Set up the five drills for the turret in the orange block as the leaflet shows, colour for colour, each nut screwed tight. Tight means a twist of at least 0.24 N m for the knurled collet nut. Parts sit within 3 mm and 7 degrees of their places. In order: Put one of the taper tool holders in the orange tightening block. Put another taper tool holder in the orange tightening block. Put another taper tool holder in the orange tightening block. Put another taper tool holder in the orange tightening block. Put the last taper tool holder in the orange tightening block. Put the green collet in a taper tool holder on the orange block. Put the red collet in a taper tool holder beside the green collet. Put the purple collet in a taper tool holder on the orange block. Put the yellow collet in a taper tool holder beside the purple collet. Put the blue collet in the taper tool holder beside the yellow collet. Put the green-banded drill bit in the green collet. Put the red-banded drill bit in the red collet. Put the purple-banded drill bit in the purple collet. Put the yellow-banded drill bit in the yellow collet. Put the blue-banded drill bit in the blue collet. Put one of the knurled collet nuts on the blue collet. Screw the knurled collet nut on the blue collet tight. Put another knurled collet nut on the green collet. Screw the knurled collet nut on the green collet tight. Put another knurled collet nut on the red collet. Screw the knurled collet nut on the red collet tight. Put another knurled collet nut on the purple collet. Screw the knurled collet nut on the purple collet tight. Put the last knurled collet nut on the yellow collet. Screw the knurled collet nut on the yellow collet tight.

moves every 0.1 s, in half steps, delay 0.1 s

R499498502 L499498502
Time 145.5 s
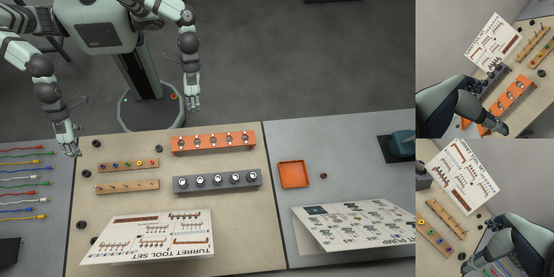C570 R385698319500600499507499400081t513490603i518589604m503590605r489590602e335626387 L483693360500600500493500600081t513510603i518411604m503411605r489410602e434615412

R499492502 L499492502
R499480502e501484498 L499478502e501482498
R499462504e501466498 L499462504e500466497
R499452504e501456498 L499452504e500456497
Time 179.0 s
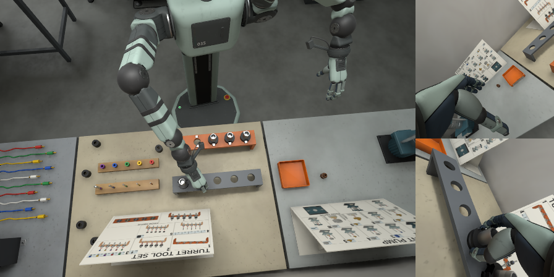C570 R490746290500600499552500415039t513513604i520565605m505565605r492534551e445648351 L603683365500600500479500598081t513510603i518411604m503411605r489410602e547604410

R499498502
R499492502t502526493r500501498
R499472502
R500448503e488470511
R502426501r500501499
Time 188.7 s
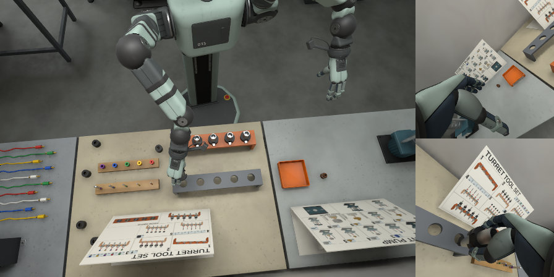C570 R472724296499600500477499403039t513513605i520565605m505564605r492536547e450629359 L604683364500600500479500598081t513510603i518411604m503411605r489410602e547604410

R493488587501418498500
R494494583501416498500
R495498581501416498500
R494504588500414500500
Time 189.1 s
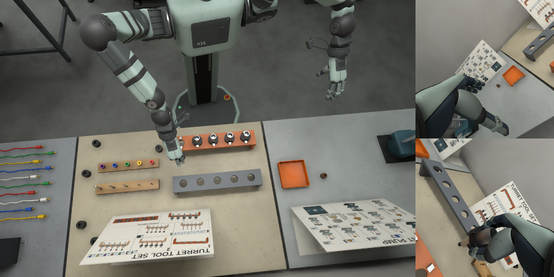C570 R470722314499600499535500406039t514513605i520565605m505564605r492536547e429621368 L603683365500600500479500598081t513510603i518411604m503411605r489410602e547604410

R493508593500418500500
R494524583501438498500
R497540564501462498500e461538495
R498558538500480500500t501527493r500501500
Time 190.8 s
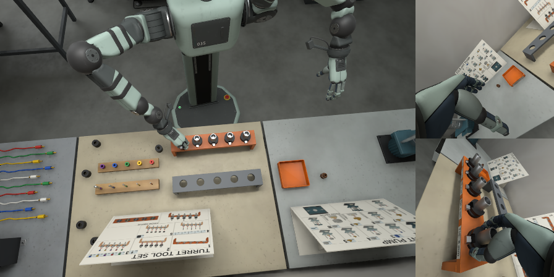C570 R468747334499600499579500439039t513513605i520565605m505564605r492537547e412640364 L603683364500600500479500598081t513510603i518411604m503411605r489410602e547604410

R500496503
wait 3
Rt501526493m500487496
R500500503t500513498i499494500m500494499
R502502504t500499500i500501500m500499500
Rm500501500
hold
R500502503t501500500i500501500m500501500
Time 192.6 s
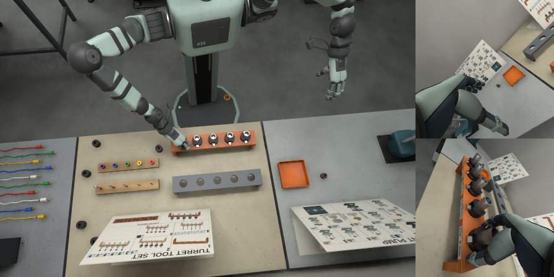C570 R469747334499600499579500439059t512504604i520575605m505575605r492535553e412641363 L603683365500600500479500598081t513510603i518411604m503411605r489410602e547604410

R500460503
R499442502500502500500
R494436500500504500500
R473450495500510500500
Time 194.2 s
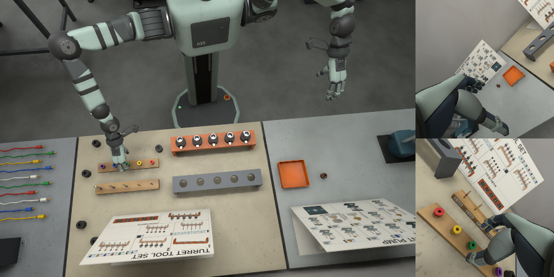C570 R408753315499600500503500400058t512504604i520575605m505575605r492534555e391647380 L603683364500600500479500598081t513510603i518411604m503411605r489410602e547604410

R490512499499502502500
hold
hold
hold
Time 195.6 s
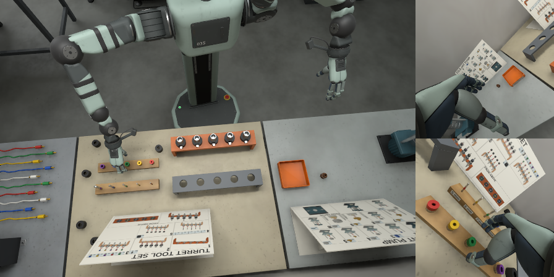C570 R406756314499600500501500400056t512505604i520574605m505574605r492534555e391650378 L603683364500600500479500598081t513510603i518411604m503411605r489410602e547604410

R500528503t500511500i500490500m500490500
R502526501t500511500i500489500m500489500
R500518503t500510500i500489500m501489500
R502510501t500510500i500489500m501489500
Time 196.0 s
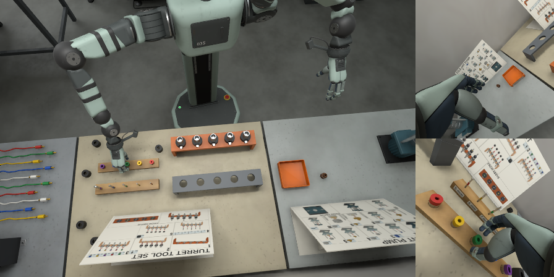C570 R406762314499600500501500400031t512517605i520561605m505561606r492534555e391654376 L603683364500600500479500598081t513510603i518411604m503411605r489410602e547604410

Rt500510500i500495500m500495500
R502500504t500504500i500495500m500495500
Rt500504500
Rt500503499i499497499m500497499
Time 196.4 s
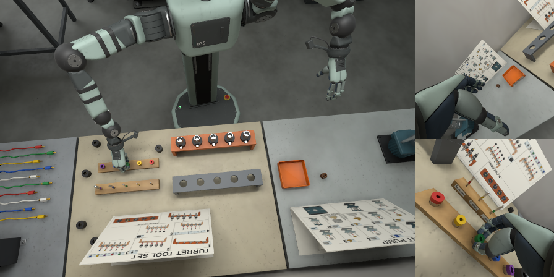C570 R406763314499600500501500400015t512525605i520553606m505553606r492534555e391655376 L603683365500600500479500598081t513510603i518411604m503411605r489410602e547604410

Rt501509497i499496499m499496498r500500498
Rt501514495i499494498m499494497
R502492501r500500497
R502470501t501511496i499494498m500493497
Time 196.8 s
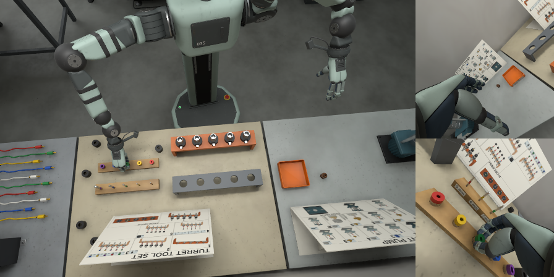C570 R406763315499600500501500400012t513527604i520551605m505552605r492534554e391655376 L603683364500600500479500598081t513510603i518411604m503411605r489410602e547604410

R506444502500498500500t500508498i499495499m500494498r500500498
R522414506500494500500r500500498
R539400510500492500500r500500498e505430531
R569400515500490500500t501511497r500500498e517426523
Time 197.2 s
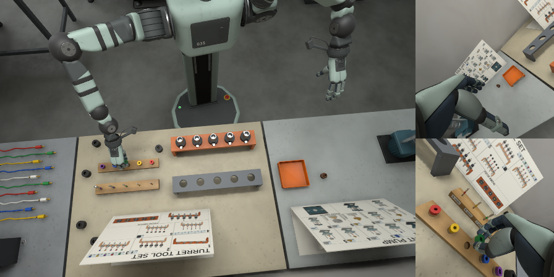C570 R409750315500600499504499400012t512526604i520551606m505552605r492534551e391648379 L603682364500600500479500598081t513510603i518411604m503411605r489410602e547604410

R593414521502488501500t501512496i499495498r500500498e529434507
R613432522502486501500t501510497i499496498r500500498
R622452525500486500500t501509498m500495498r500501498
R628466527500486500500
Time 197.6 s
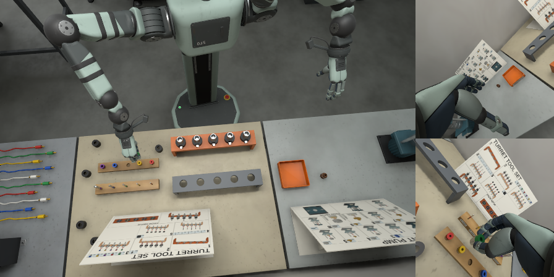C570 R429734318500600500512500401012t512527604i520551605m505552606r492534549e396634382 L603682365500600500479500598081t513510603i518411604m503411605r489410602e547604410

R629472526500484500500t501511497i499495499m500494498
R632476528500484500500t501513496m500493497r499501499
R632478528500484500500t501514495i499494498
R632478528500482500500t501513496
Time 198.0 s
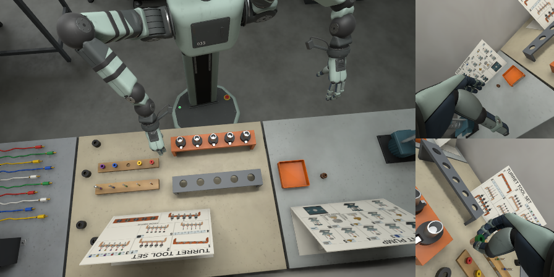C570 R456728323500600499523499403012t512527604i520551605m505552606r491536547e411625374 L603683364500600500479500598081t513510603i518411604m503411605r489410602e547604409

R632478528501482498500t501511496i499495498e603476474
R631478527501484498500t501510497e604480482
R628478527500484500500m500494498e607482490
R628478527498484499500i500496499e608486499
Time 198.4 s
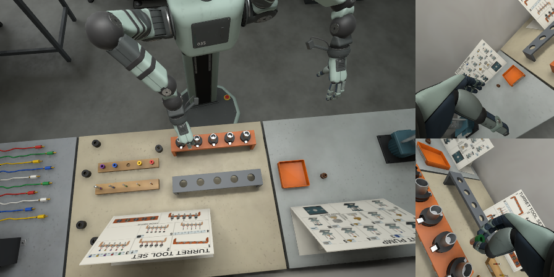C570 R483724328500600499535499406012t512527604i519551605m505552605r491536547e434620368 L603683365500600500479500598081t513510603i518411604m503411605r489410602e547604410

R631478527498484499500t500510497m500495498e605490505
R631478527500486500500m499494497e600496511
R629480528500486500500
R629486528501486498500t501509497
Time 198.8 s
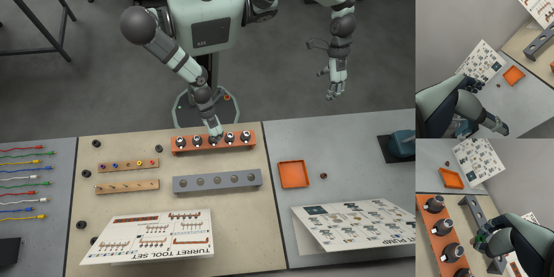C570 R511720334500600499545499411012t512527604i520551605m505552605r491536547e456617369 L603683365500600500479500598081t513510603i518411604m503411605r489410602e547604410

R626494526500488497500
R613508522498490499500
R592524520500492500500
R556538515
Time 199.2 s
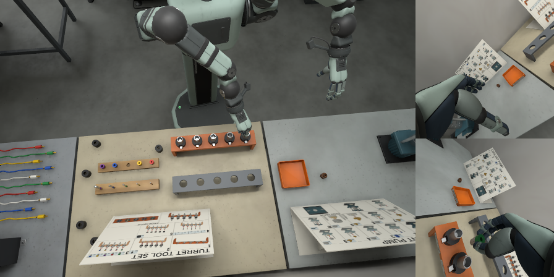C570 R536720339501600499552499415012t512526604i520550605m505552605r491536547e475620373 L604683365500600500479500598081t513510603i518411604m503411605r489410602e547604410

R523540507e527540481
R503526503498500499500e507528480
hold
hold
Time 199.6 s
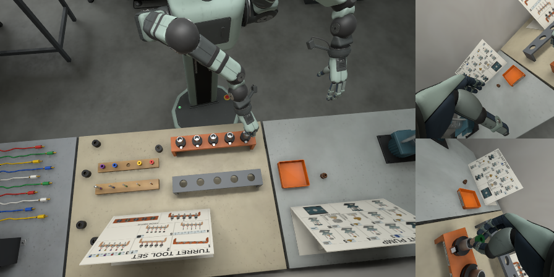C570 R542727340501600500553499415012t512526604i520550605m505552605r491536547e482627370 L604683364500600500479500598081t513510603i518411604m503411605r489410602e547604410

hold
hold
hold
R494498500
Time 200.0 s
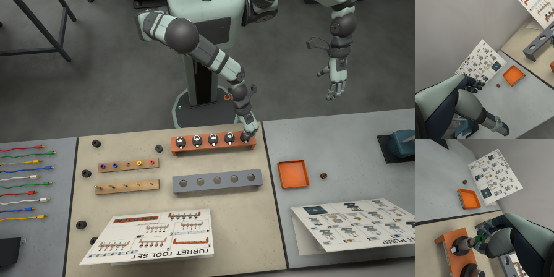C570 R542727340501600499553499415012t512526604i520550605m505552605r491536547e482628370 L604683365500600499479500598081t513510603i518411604m503411605r489410602e547604410

R493498499
hold
hold
hold
R497504503497500497500
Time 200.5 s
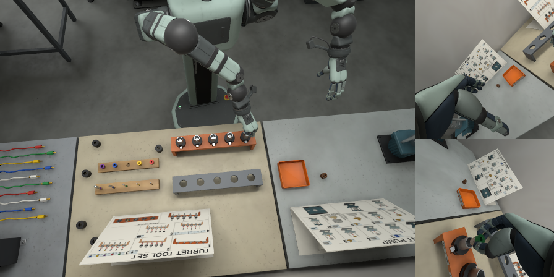C570 R541727340501600499553499415012t512526604i520550605m505552605r491536547e481627370 L604683365500600500479500598081t513510603i518411604m503411605r489410602e547604410

R499510504495500496500
R499518504
R499520502e502524483
R497524500e497528479
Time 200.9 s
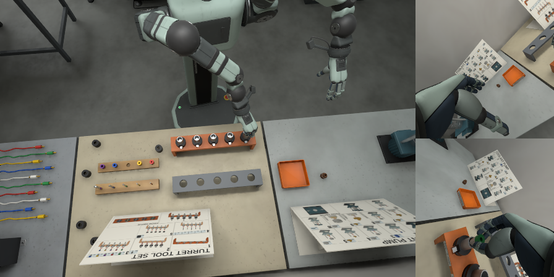C570 R542730340502600497553497415012t512526604i520550605m505552605r491536547e483629370 L604683365500600500479500598081t513510603i518411604m503411605r489410602e547604410

R497524500e497530479
R497518500
R497510503
R497504503
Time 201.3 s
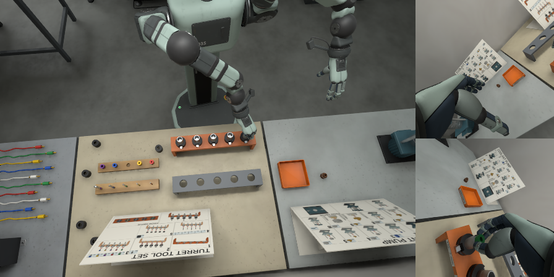C570 R542734340502600498553497415012t512526604i520550605m505552605r491536547e482634366 L604683364500600500479500598081t513510603i518411604m503411605r489410602e547604410

hold
Rt500511497
Rt500513496i499495498m500494498
Rt500510497i499496498m500495498
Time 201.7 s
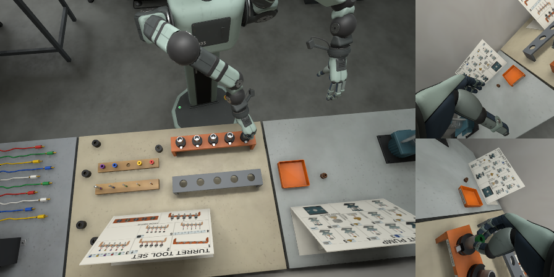C570 R542734340502600497553496415012t512526604i520550605m505551605r491536547e482634366 L604683365500600499479500598081t513510603i518411604m503411605r489410602e547604410

Rt500503500i500499500m500498500
Rt500499500i500501500m500501500
hold
Rt501500499i500501500m500502500
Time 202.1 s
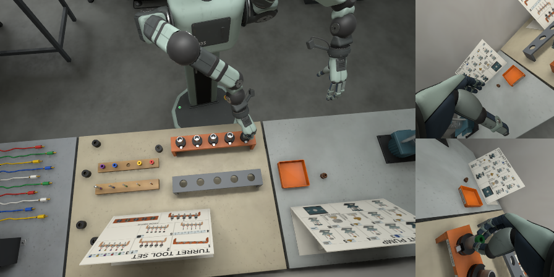C570 R542734340502600497553496415014t512524605i520551605m505552605r491536547e482634366 L604683365500600500479500598081t513510603i518411604m503411605r489410602e547604410

Rt501499499i500502500
Rt500497500i500504500m500504501
Rt500493500i500508500m500509501r500499502
Rt500491500i500511500m500514501r501498505
Rt500489500i500512500m500516500r501498505
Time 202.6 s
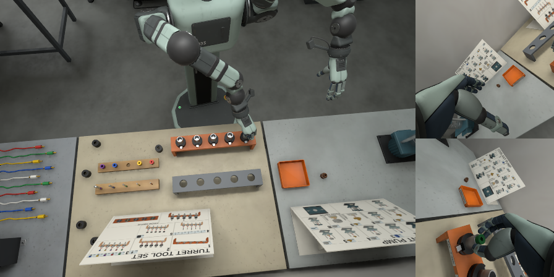C570 R542735340502600498553497415025t512520604i520557605m505558605r491535548e482634366 L604683365500600500479500598081t513510603i518411604m503411605r489410602e547604410

Rt500493500m500508500r500499505
Rr500500504
Rm501499500
Rr500500502
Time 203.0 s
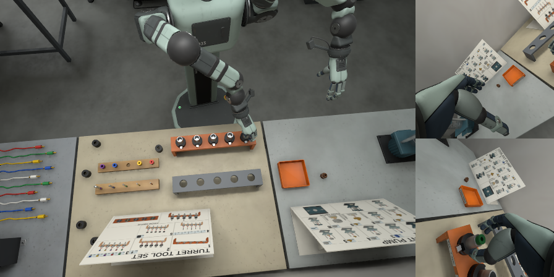C570 R542735340502600498553497415044t512511604i520567605m505568605r492534554e483634366 L604683365500600500479500598081t513510603i518411604m503411605r489410602e547604410

R497494500m500499500
R494478500
R487460499500502500500
R461458495500504500500
R430468486500506500500
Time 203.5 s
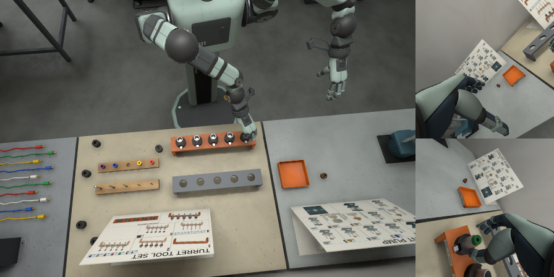C570 R541731340502600497553497415044t512511604i520567605m505568605r492534555e481631367 L604683365500600500479500598081t513510603i518411604m503411605r489410602e547604410

R398482480500508500500
R379492474500512500500
R369500473500514500500
R371506474502514501500e398496482
